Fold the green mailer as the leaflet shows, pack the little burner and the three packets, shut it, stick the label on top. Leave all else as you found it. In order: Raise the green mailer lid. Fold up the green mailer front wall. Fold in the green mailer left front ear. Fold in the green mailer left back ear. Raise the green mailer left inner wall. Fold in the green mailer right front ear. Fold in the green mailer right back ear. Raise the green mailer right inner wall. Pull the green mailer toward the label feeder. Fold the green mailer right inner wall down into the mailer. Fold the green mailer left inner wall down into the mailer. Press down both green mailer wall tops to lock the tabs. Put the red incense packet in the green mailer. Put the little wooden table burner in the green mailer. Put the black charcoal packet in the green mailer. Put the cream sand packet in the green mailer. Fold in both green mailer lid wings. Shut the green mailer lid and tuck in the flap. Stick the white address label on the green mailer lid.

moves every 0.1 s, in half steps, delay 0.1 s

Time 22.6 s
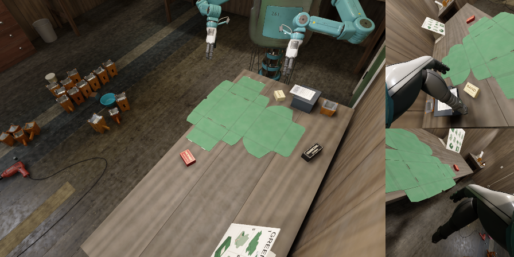C552 R510707557500600500469500405096t515488623i521606624m504606625e502679649 L606700502500600500531500595096t515512623i521394624m504394625e685663514

hold
B499498503
B498492510
B496485519
B494477529
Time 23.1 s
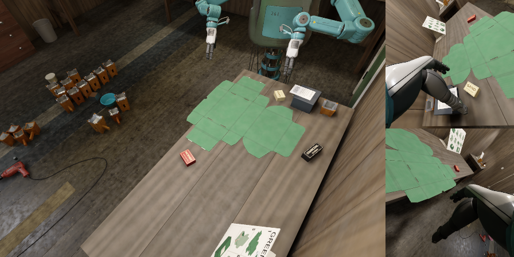C552 R509707555500600500472500404096t515488623i521606624m504606625e498679647 L607700503500600500528500596096t515512623i521394624m504394625e686663518

B493470539
B491463547
B490457554
B489452561
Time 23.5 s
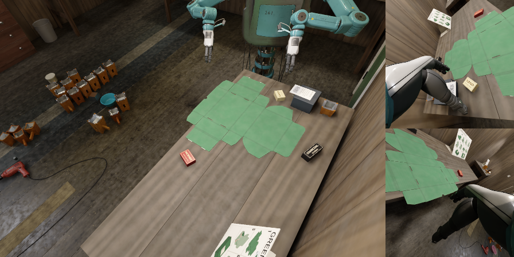C552 R506707549500600500483500401096t515488623i521606624m504606625e487679640 L609700509500600500517500599096t515512623i521394624m504394625e686663530

B489447567
B488444571
B487441575
B487439577
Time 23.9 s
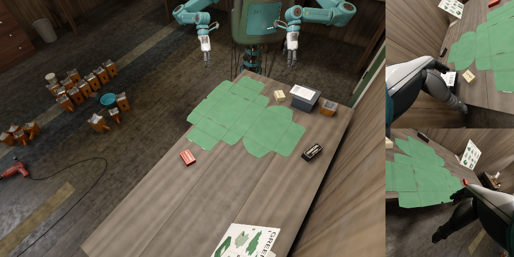C552 R501707537500600500504500400096t515488623i521606624m504606625e464679623 L610700520500600500495500600096t515512623i521394624m504394625e682664555

B488438579
B488439578
B488440577
B488442574
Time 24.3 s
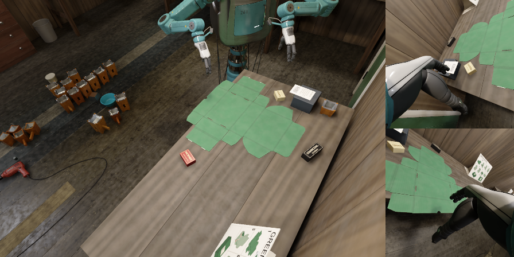C552 R500707520500600500531500405096t515488623i521606624m504606625e439679589 L609700533500600500469500595096t515512623i521394624m504394625e667664590

B488444571
B488448566
B489453560
B491459553
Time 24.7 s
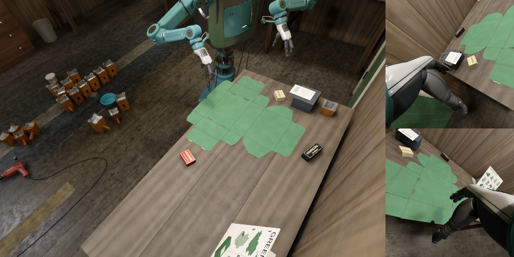C552 R501707508500600500550500414096t515488623i521606624m504606625e428679563 L606700543500600500450500586096t515512623i521394624m504394625e651664610

B492465545
B493472536
B494479528
B496486519
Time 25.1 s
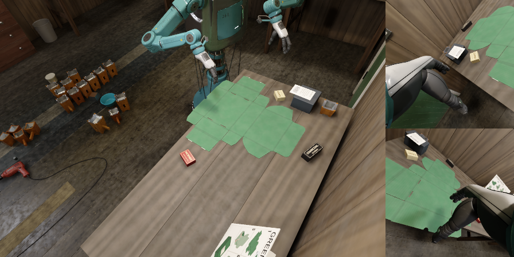C552 R503707501500600500559500420096t515488623i521606624m504606625e425679550 L604700548500600500440500580096t515512623i521394624m504394625e642664618

B498493509
B500496502
B501491502
B502482506
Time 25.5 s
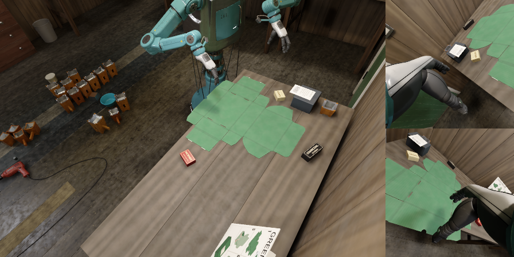C552 R504707499500600500562500421096t515488623i521606624m504606625e423679543 L603700548500600500438500579096t515512623i521394624m504394625e637663621

B503472509
B504464511
B505457514
B505451516
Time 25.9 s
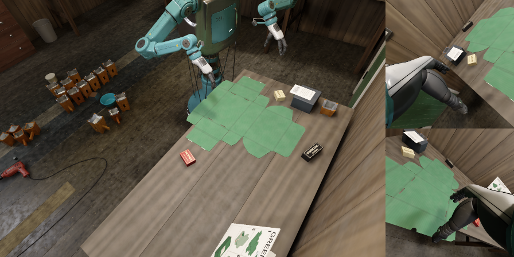C552 R497707488500600500564500423096t515488623i521606624m504606625e415679529 L595700540500600500436500577096t515512623i521394624m504394625e627663614

B506445518
B507440520
B507437521
B507435521
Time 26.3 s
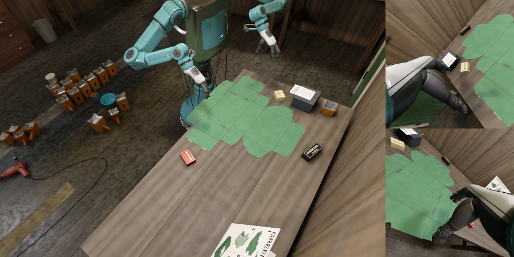C552 R487707468500600500569500427096t515488623i521606624m504606625e403679505 L581700526500600500431500572096t515512623i521394624m504394625e609664602

B508433522
B508432522
B508433522
B508436521
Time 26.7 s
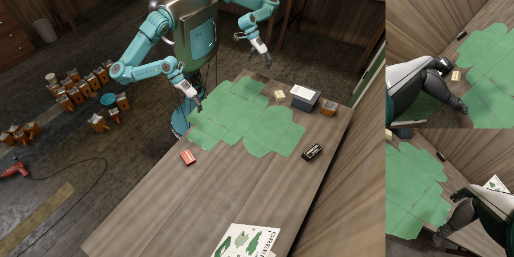C552 R478707448500600500573500432096t515488623i521606624m504606625e393679483 L568700511500600500427500568096t515512623i521394624m504394625e594663591

B507439520
B507443519
B506448518
B505454515
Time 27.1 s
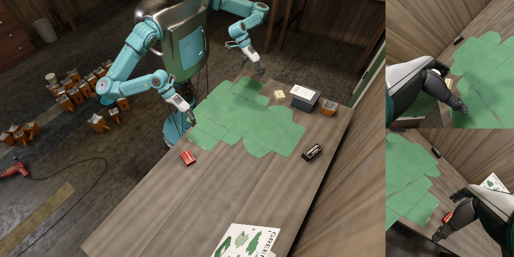C552 R470708424500600500578500437096t515488623i521606624m504606625e381679450 L555700494500600500422500563096t515512623i521394624m504394625e573663572

B504460513
B503468511
B503476508
B502485505
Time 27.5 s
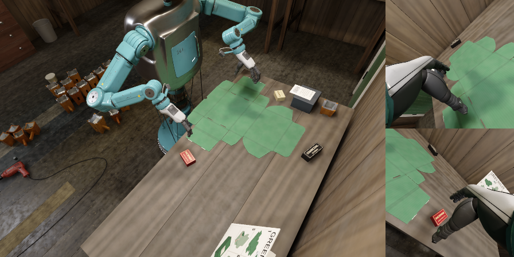C552 R466708413500600500579500439096t515488623i521606624m504606625e377679437 L549700485500600500420500561096t515512623i521394624m504394625e566663565

B501494502
hold
hold
hold
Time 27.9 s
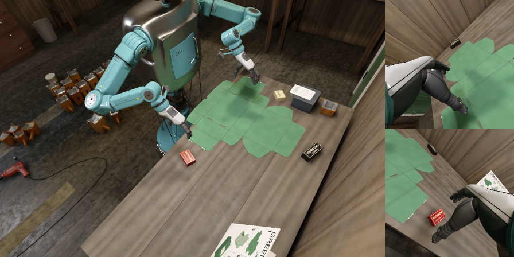C552 R466707411500600500580500440096t515488623i521606624m504606625e376679433 L549700484500600500420500560096t515512623i521394624m504394625e563663563

hold
hold
hold
R518512510502496502500 L517518534503504503500
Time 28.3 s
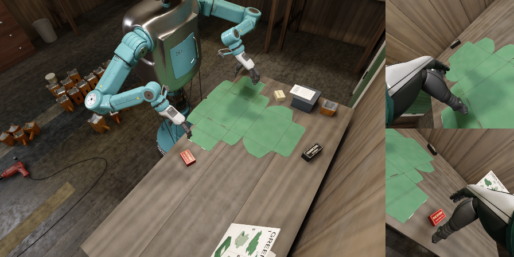C552 R466707411500600500580500440096t515488623i521606624m504606625e376679433 L549700484500600500420500560096t515512623i521394624m504394625e564663563

R536526520505492507500 L534536567505508505500
R546530524504490509500 L543546583505510507500
R544530524505490507500 L543544583507510508500
R542530522505492507500 L542544581507508508500
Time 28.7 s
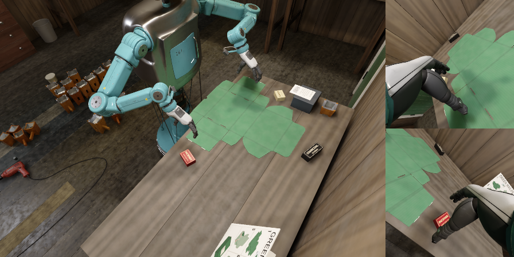C552 R473713415495600502583506444096t515488623i521606624m504606625e382678428 L555708498496600503424495565096t515512623i521394624m504394625e565665578

R544530524507492508500 L540544580507508508500e491486596
R546530524507490508500 L542544581507510508500
R544530524505490507500 L544544581507510508500
R544530524505490507500 L542544581507510508500
